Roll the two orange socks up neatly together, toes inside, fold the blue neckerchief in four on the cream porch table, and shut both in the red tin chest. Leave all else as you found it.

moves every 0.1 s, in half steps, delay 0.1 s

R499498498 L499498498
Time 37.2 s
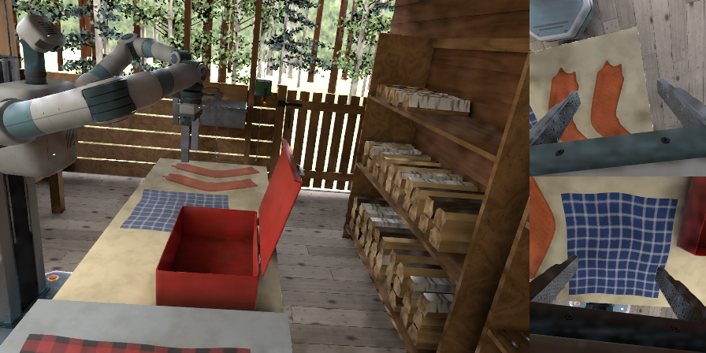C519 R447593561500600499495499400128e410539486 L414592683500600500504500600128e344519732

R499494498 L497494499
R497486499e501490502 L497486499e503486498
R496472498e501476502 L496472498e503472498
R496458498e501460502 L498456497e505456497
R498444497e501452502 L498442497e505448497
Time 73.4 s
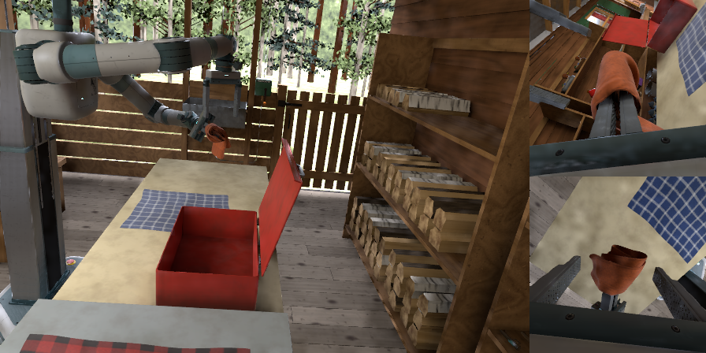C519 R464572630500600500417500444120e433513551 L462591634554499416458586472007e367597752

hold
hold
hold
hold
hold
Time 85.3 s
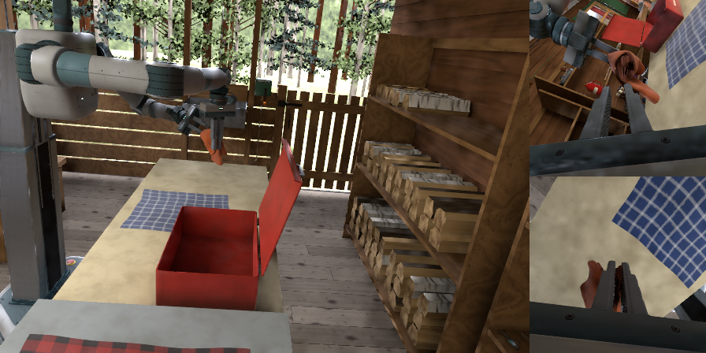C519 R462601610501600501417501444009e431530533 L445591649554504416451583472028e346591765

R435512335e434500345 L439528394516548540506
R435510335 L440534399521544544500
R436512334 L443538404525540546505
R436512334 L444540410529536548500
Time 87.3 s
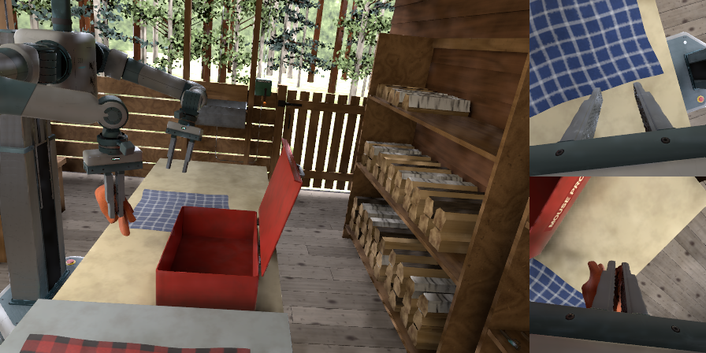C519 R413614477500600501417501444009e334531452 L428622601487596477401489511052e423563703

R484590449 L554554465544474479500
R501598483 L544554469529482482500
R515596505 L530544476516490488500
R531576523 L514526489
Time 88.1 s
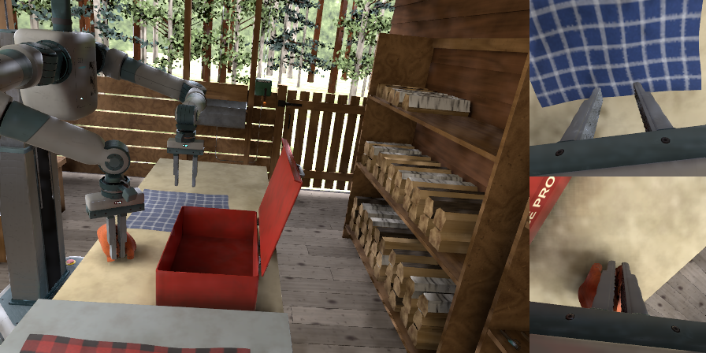C519 R418639473500600500417500444009e341535453 L437633594501600501400501494052e427560679

R549520535500500500530e566512514
R532510524e544506510
R516502514500500500540e525502505
R503498505499500498540
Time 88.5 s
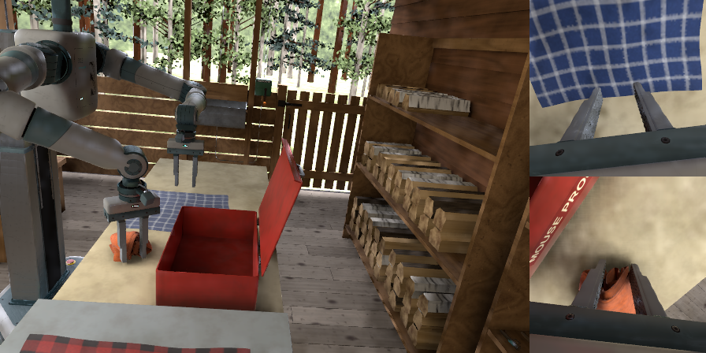C519 R425642478500600500417500444053e352537455 L438634594501600501400501494052e427560678

R498494501
hold
hold
hold
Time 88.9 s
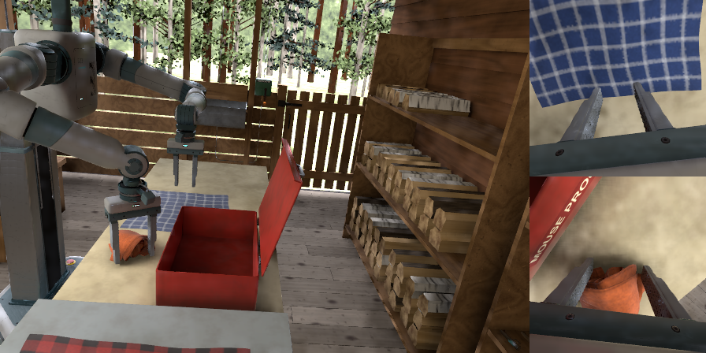C519 R426642478500600500417500444079e352537455 L437633594501600500400501494052e427560679

hold
hold
R498496504 L498498504
R499496506
L499498506
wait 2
L498498501
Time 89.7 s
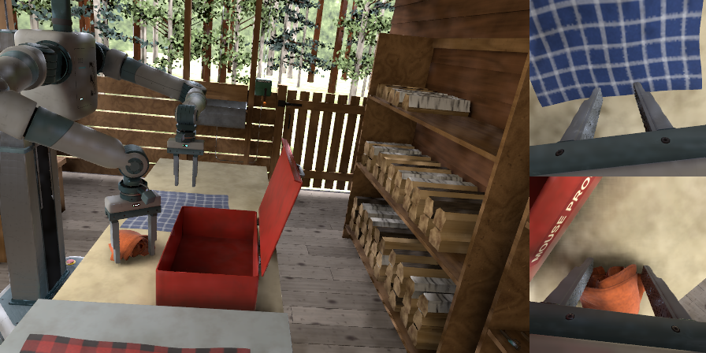C519 R426642478500600500417500444079e352537455 L438633595501600500400501494052e427560679

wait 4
R498482504
R499462506
R499426513
R498396527500500500497
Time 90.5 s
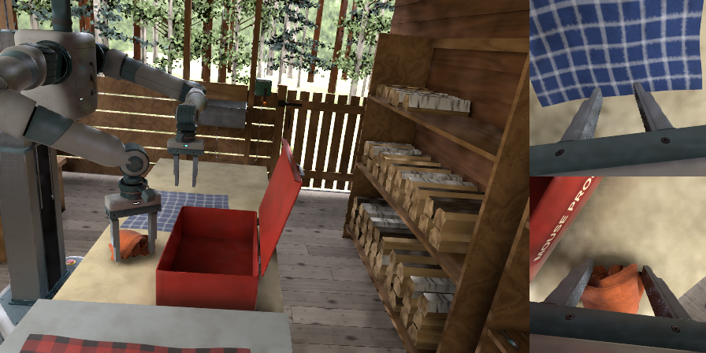C519 R426640479500600500417500444079e351536455 L438634595501600500400501494052e427560679

R500382552500502500500
R501386575501508502492
R504408599501518502500
R509432618501528502491
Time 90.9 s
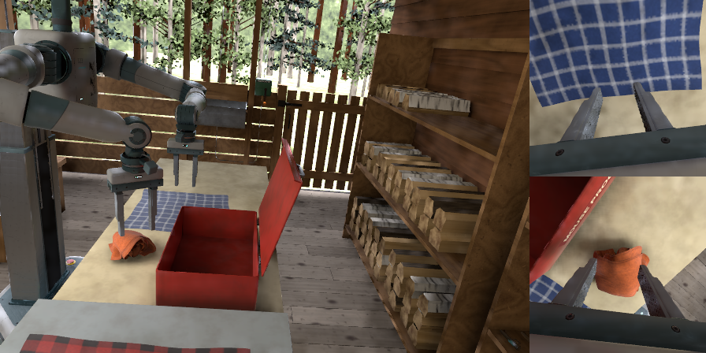C519 R426623485501600500416500445068e349533454 L437633595501600500400501494052e427560679

R515464631501536502500
R522492638500540500493e597498528
R529524634500542500500
R538548625500542500500
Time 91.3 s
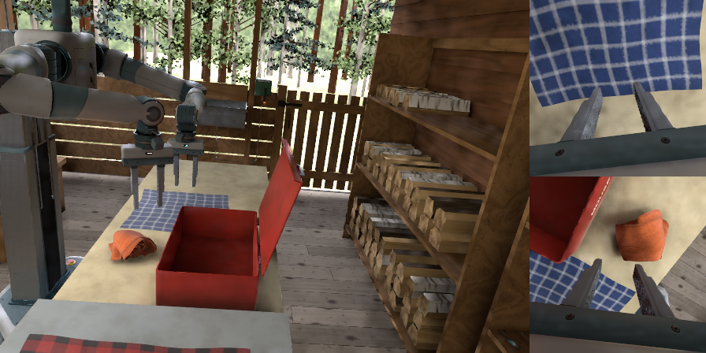C519 R429615505500600500408500461052e360533457 L438633595501600501400501494052e427560679

R546572606503542501500
R552584585503540501500
R547578555502532499500
R537560531502524499500
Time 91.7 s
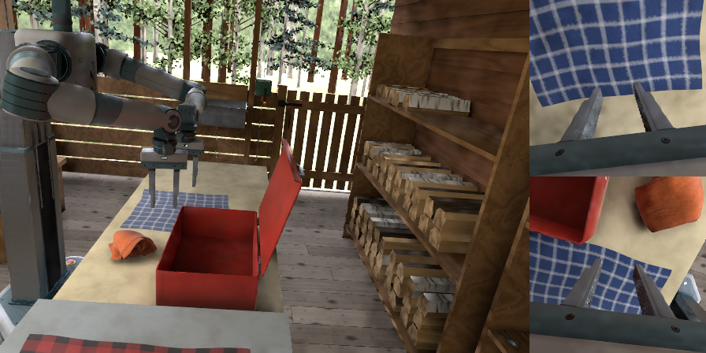C519 R436625523499600500401499484052e378537465 L438634595501600500400501494052e427560679

R520534513
hold
R501502502499502498500
R499498503
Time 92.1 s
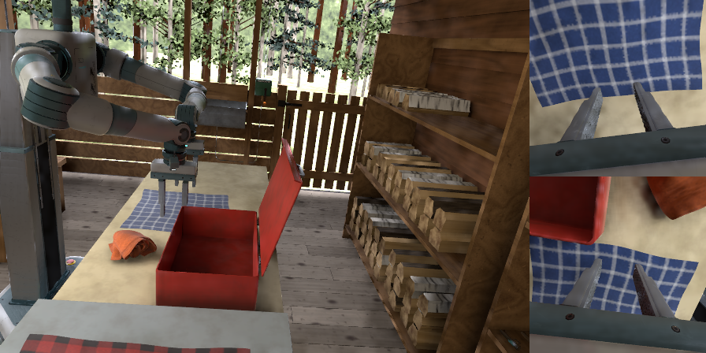C519 R441633527500600501400500494052e383540469 L438633595501600500400501494052e427560679

hold
hold
R502528499 L498530504498500501500
R502556496 L499556506
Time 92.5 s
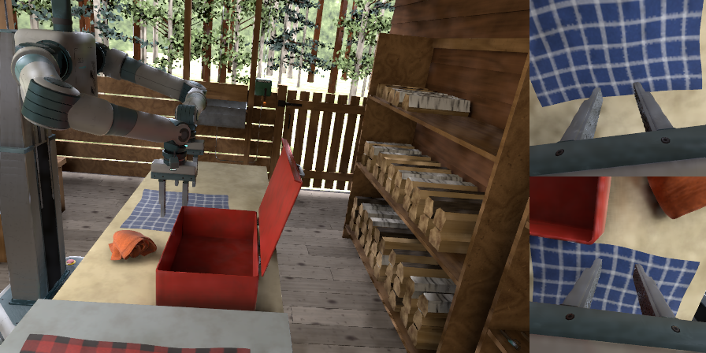C519 R441633527500600500400500495052e384541469 L438633595501600500400501494052e427560679

R502564496500498500500 L499564506
R502550499500498500487 L499546503500500500487
R500526500 L497526502
R498510501499500498487 L497510502500500500486
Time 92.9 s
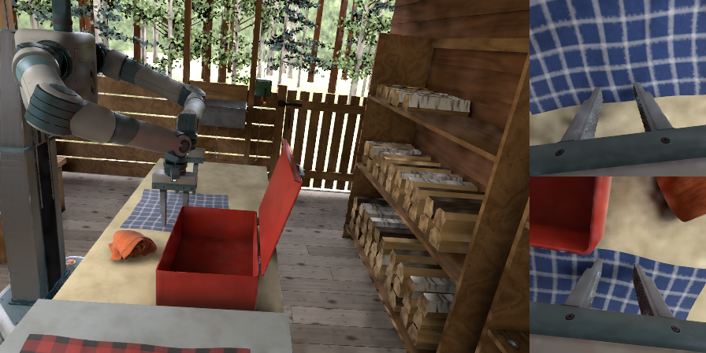C519 R442642526500600500400500494039e385544470 L438642595500600500400500494040e426565679

hold
R498504501500500500490 L498504501500500500490
R498504501500500500490 L498504501500500500490
R498504501500500500491 L498504501500500500492
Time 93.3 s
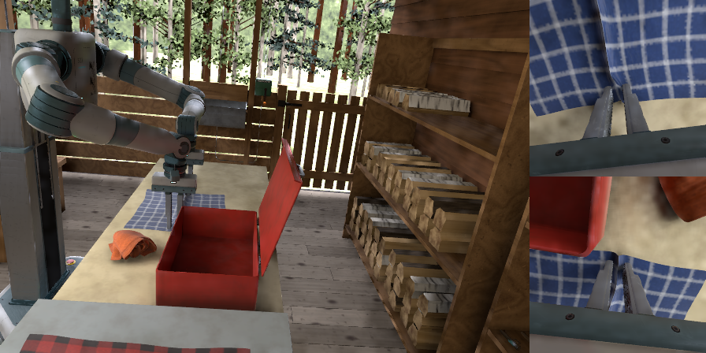C519 R442643526500600500400500494017e385545470 L438643595500600500400500494017e425565679

R497504499500500500492 L499504503500500500492
R497504499500500500495 L498504504500500500495
hold
hold
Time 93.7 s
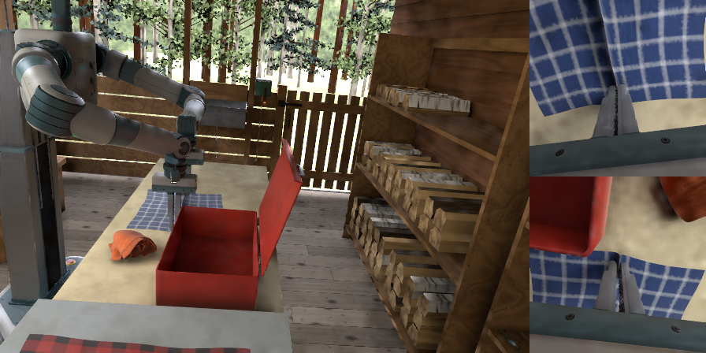C519 R442643527500600500400500494002e385545470 L438643595500600500400500494002e425565679

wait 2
R497474502e502486499 L498474501
R496442505e500470496 L497444502
R497406509 L497408507
R493386519 L493386514
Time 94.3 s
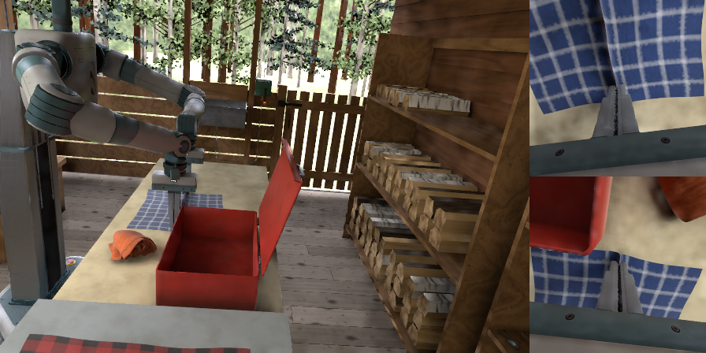C519 R442640527500600500400500494002e385543470 L438640595500600500400500494002e426564679

R490374525 L489374524
R488370534 L487370532
R487372546 L486372545
R482380561e529456515 L482382561
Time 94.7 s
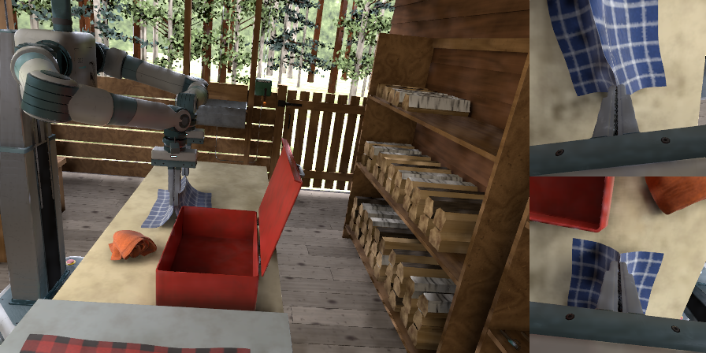C519 R441621530501600500400501494002e384536469 L437621598501600500400501494002e429553683

R476404582e542460528 L475404583501498502500e503458541
R471430599 L470430602e493468593
R468458613 L466460614e485480610
R466478621501498502500 L465480623
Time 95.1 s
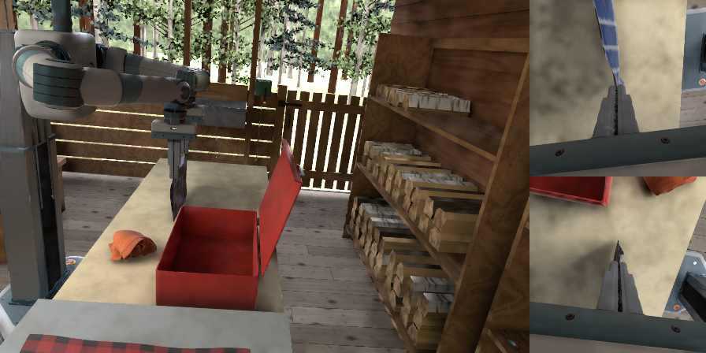C519 R438604541501600500400501494002e389529472 L433604609500600500400500494002e429544694

R466490624 L463494624
R464498625 L461498625
R467502623500498500500 L466502624501498502500
R474510619 L471510618
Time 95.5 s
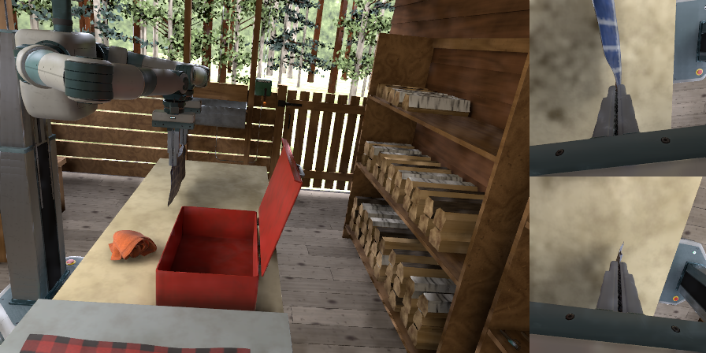C519 R433602561500600500400500493002e402528482 L428602629500600500400500493002e425543714

R497530592 L496530590
R523552559 L522552557
R544568529 L544568529
R557574511e517540522 L555574512
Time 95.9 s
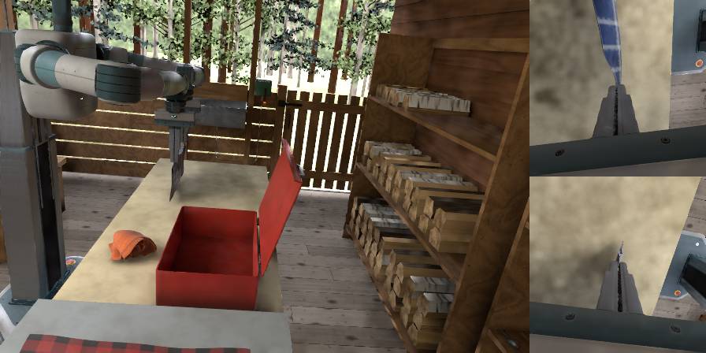C519 R431606577500600499400500493002e413530495 L426606645500600499400500493002e418545729

R563572505502500499500e514538522 L561574506
R564570504e515538526 L564572507
R565568506e516536528 L568568506
R567568504 L568568506
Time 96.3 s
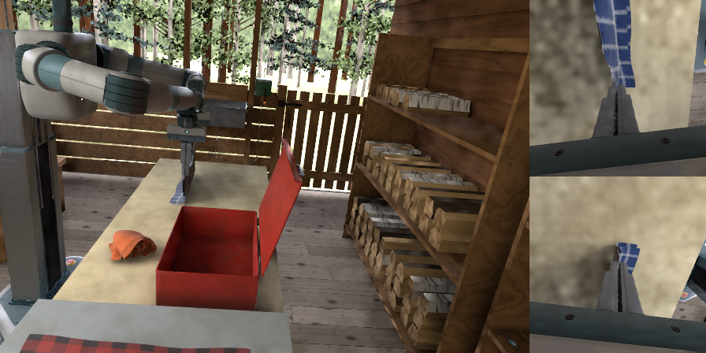C519 R441618579499600500400499492002e416537499 L436618647499600500400499493002e417551729

R566566507 L567568504
R564566504 L563564505
R557562504 L557560504
R547558503 L548558505
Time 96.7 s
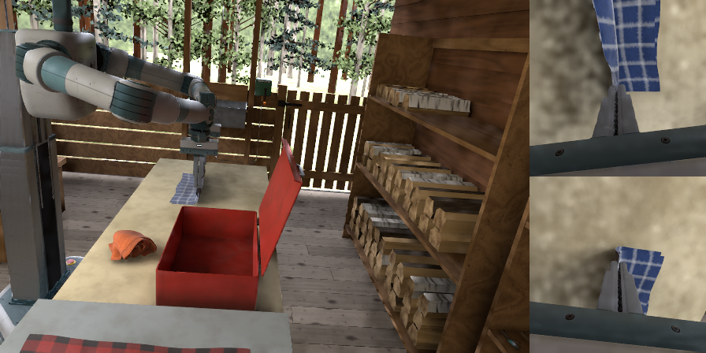C519 R453629580499600500400499492002e418543505 L448630648499600500400499493002e417556726

R544554505 L543556504
R538550504501500497512 L538552504499500498512
R525536503 L525536503
R513518501
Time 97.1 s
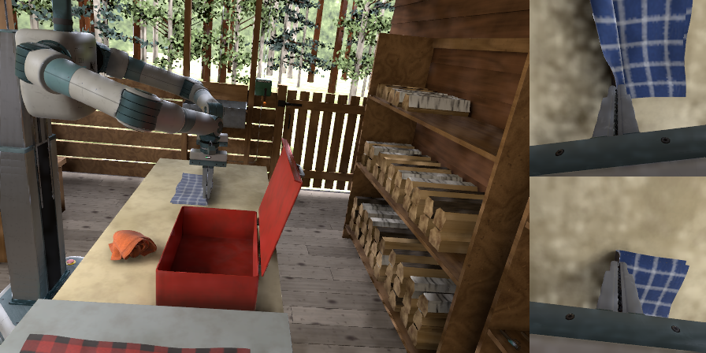C519 R461639581500600500400500492002e420548509 L455639648499600500400499493004e417561723

R502510499500500500500 L506504501
hold
hold
hold
